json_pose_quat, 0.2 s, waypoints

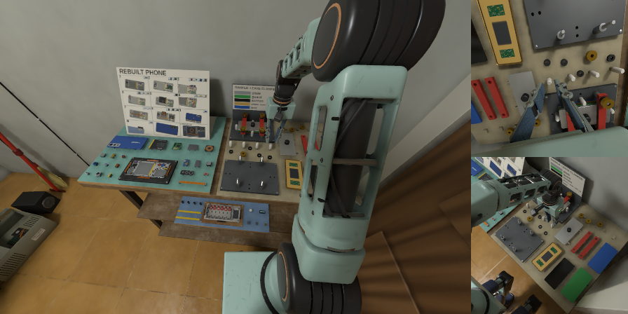R 540 -28 63, 0 1 -100, 0 100 1, 26. Base. Head 0 49. Camera -2 135 559, 66 0 -75, 0 -100 0
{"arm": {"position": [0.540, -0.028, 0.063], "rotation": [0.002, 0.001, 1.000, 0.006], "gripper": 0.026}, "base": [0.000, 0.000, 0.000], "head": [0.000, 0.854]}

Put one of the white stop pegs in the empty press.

{"arm": {"position": [0.541, -0.028, 0.056], "rotation": [0.002, 0.001, 1.000, 0.005]}}
